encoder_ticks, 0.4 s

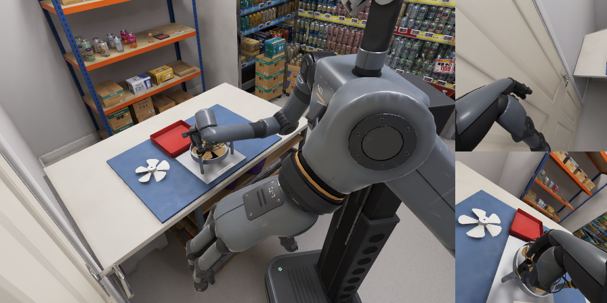R joints 7 20 -15 104 -16 -104 84, 511 -342 190, 0 0 -100, 31 -95 0, 30, tips 17 24 124, 26 71 125, 6 70 125, -13 40 67. L joints -5 88 50 121 94 -97 28, 429 416 615, 0 0 -100, -100 0 0, 96, tips 17 13 122, 29 -106 123, 6 -107 125, -18 -107 121. Torso joints 863. Base. Camera 459 602 946, -6 -76 -65, -99 12 -5
2130,2274,1878,3234,1863,866,2998,30,17,24,124,26,71,125,6,70,125,-13,40,67,1987,3050,2622,3422,3117,940,2372,96,17,13,122,29,-106,123,6,-107,125,-18,-107,121,863,0,0,2048

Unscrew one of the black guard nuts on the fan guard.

2114,2267,1869,3204,1856,906,3018,19,17,30,124,26,65,125,6,65,125,-13,40,67,1987,3050,2623,3422,3117,940,2372,96,17,13,122,29,-106,123,6,-107,125,-18,-107,121,863,0,0,2048
